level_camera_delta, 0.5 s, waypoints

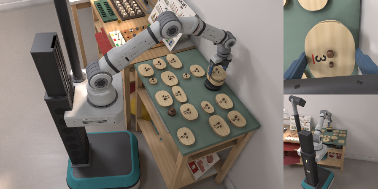R 454 1037 1081, 0 100 0, 93 0 36, 87. Base. Camera 1156, 1 76 65, 100 -1 0

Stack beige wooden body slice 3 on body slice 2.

R500511500500500500489 B500500500
